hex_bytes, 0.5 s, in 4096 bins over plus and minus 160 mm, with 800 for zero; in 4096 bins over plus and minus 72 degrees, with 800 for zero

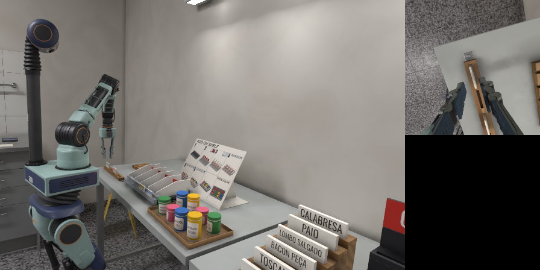R -605 422 1762, 0 100 -1, 81 0 59, 30. Base. Camera 1382, 1 14 99, 100 -5 0

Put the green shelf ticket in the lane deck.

83880185E8037FA801C84800800800
